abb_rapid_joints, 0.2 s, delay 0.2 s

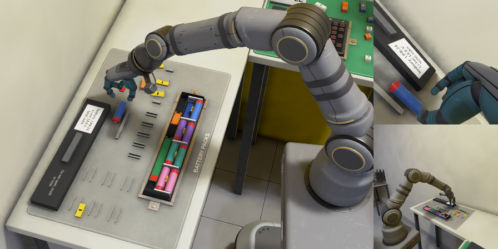R joints 23 30 2 94 20 21 -29, 572 -160 44, 0 0 -100, 99 -14 0, 18, tips 12 18 104, 13 61 106, 5 36 62. Torso joints 428. Base. Camera 339 671 1049, 5 -60 -80, -99 -11 1
MoveAbsJ [23.1,29.8,2.3,94.4,19.6,20.7,-29.4], vmax, fine, tool0;
g_MoveTo 17.8;
Set_thumb [12.4,18.2,104.4];
Set_index [12.9,60.7,105.6];
Set_middle [5.3,36.3,62.3];
Set_torso [428.4];
Set_base [0.0,0.0,0.0];

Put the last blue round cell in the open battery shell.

MoveAbsJ [25.3,33.1,5.0,95.5,20.8,16.5,-32.4], vmax, fine, tool0;
g_MoveTo 6.7;
Set_thumb [12.5,25.2,104.5];
Set_index [12.9,50.8,105.7];
Set_middle [5.1,36.7,61.7];
Set_base [-0.1,0.1,0.0];
